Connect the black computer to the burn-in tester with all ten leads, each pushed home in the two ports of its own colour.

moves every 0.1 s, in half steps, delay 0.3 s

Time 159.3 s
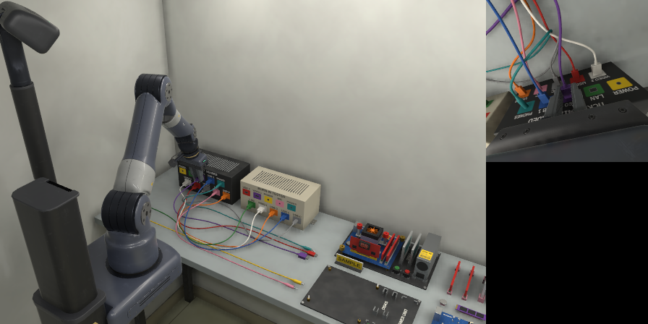C528 R453735649514597522416500554019e433616579

R499498497
hold
R498492496
R497476491
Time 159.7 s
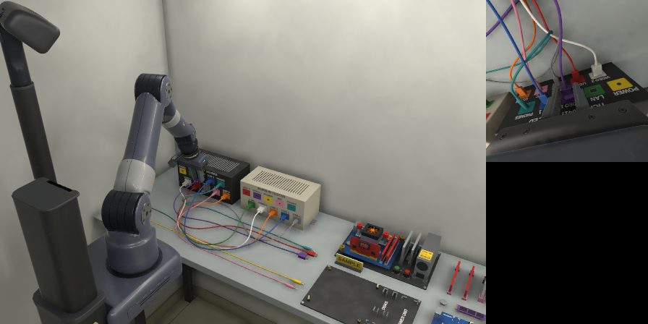C528 R453735648515597522416500555027e433616579

R487464487502492501500
R471458486502476501500
R457464486500466500500
R446480488500464500500
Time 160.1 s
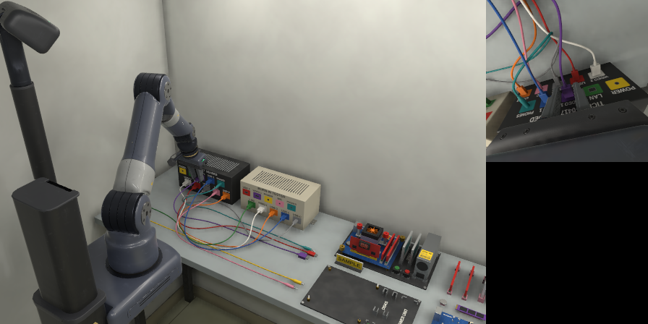C528 R452732648514596522416500554027e432613576

R439492491500464500495
R438498493500464500500
R438498493500464500500
R439500491499464502500
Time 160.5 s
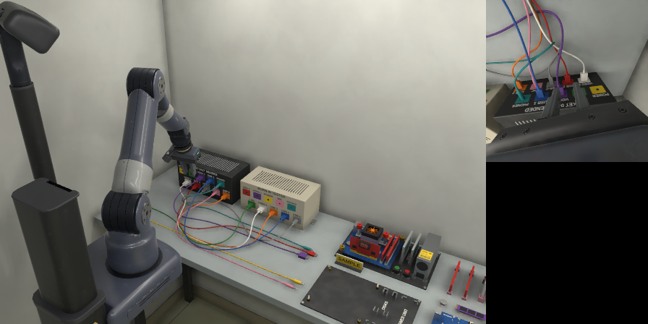C528 R443726645509596525406500535027e428609572

R438498493499464502500
R439498494500464500500
R439498494500464500500
R438498493500464500500
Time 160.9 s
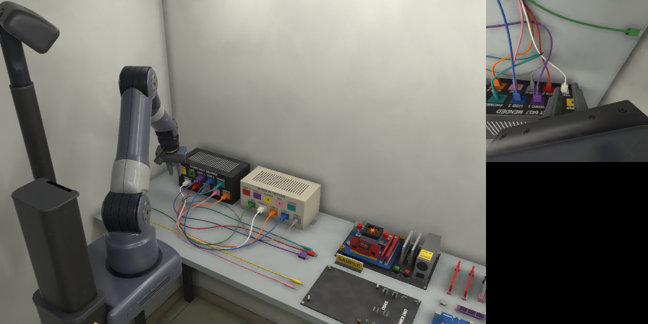C528 R428726644501597526400500504022e422607571

R438498493500466500500
R441498492500466500500
R439500494501464503500
R439500494501464503500
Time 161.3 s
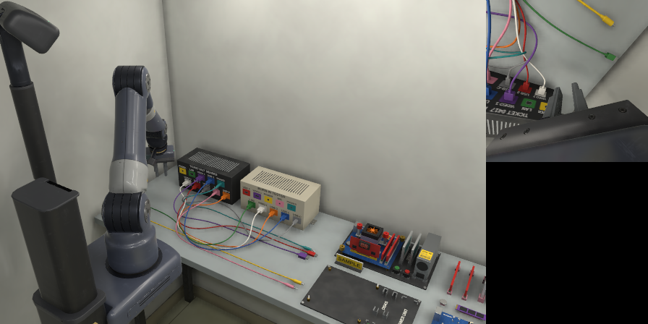C528 R416726643495597525402501480022e419607570

R439504494500464500500
R439510494500464500500
R441518495500464500500
R449528498500464500500
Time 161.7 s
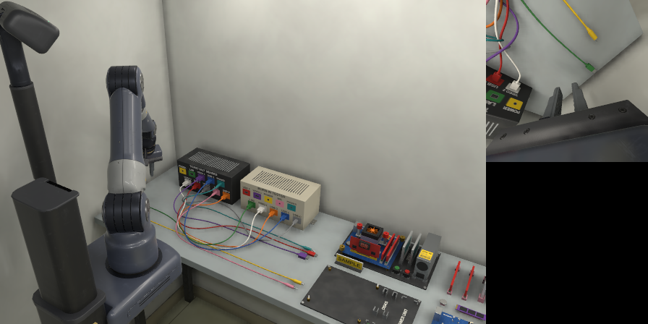C528 R402726642488597523411500455022e414607570

R458538499500464500500
R468550501499464502500
R482548502501466503500
R489542502502466501500
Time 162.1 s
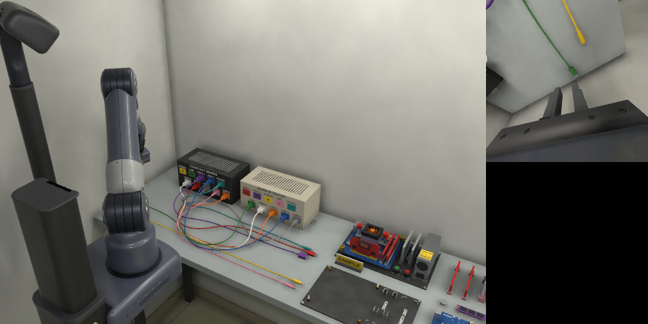C528 R388731641483597518429501429022e408612576

R494526501502472501500
R500510500
R504500498500498500500
R501498498
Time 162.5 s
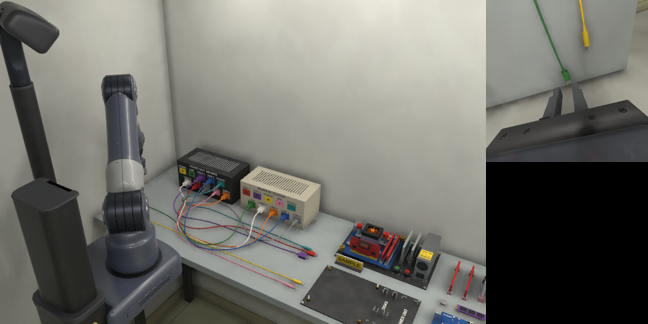C528 R384740641478597514447500415022e407617581

hold
R501512498
R502534497
R502544497
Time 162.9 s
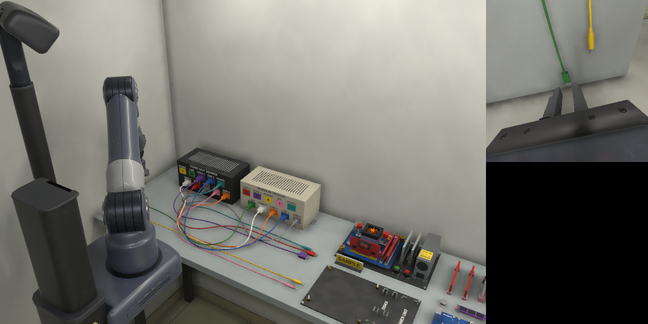C528 R384742642477597512452500412022e407619583

R501536498
R501526498
R501520498
R499516497
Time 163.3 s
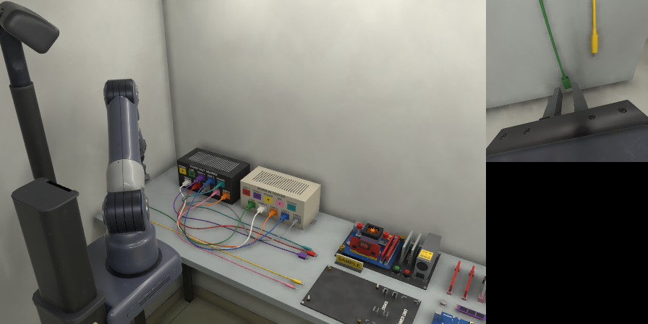C528 R384748641477597512452500412022e407622586

R499512497
R501508498
hold
hold
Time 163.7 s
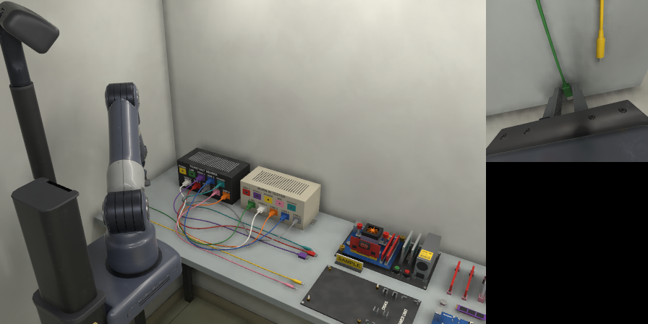C528 R384754641477597512452500412022e406626589

R501502498500500500478
hold
hold
hold
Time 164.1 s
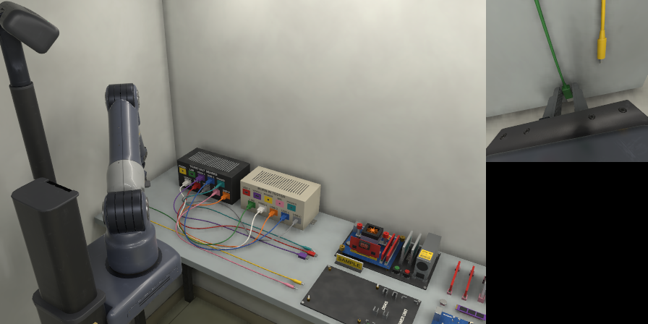C528 R384754641477597512452500412020e406626589

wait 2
R501488498
R501472498500502500500
R501456498500516500500
R501448498500530500500
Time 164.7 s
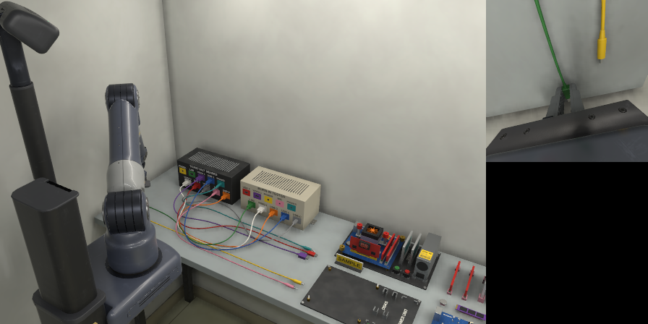C528 R384754641477597512452500412014e406626589

R506446499500534500500
R513448499500536500500
R522450500500536500500
R528456501500536500500
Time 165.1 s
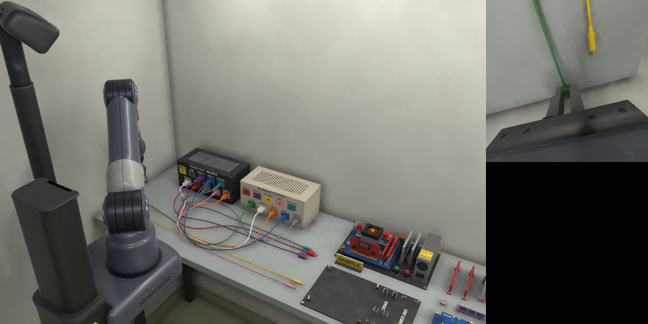C528 R384745642479597516440500420014e407619583

R537466502500536500500
R546474503500536500500
R552484505500536500500
R553492506500536500500
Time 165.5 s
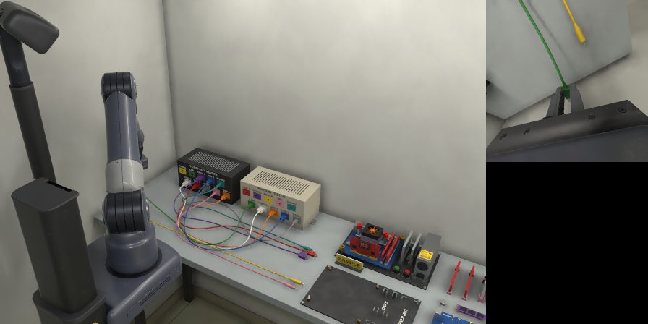C528 R388736642484597520422500437014e408613578

R554496505501536498500
R553498503501536498500
R552498505500534500500
R553498506500534500500
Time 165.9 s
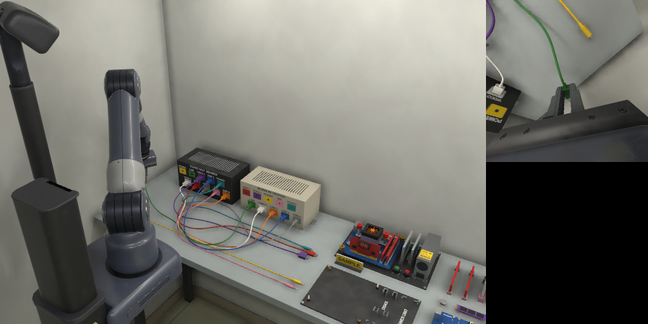C528 R399732644489597524408500460014e412611575

R554498505500536500500
R554498505500536500500
R553500503500536500500
R553500503501536498500
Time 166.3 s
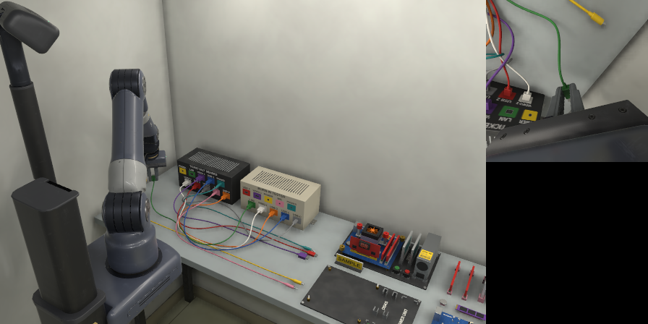C528 R412732645497597526401500490014e417611575

R553498503501536498500
R554498505500536500500
R553498506500536500500
R553500506500536500500
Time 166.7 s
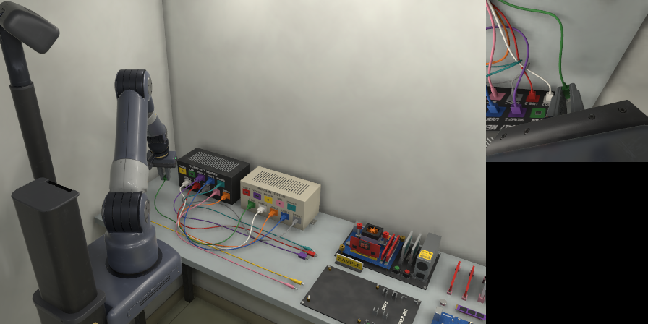C528 R423732647505596526402500517014e421611576

R549506508500536500500
R544510512500532500500
R528512511501520498500
R514510507
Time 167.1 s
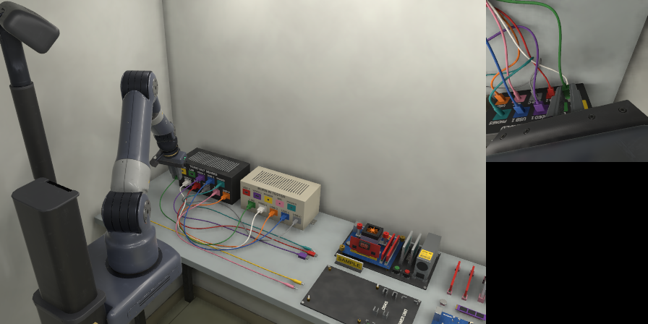C528 R435732649511597524410500544014e425614578

R505504503500500500500
hold
hold
hold
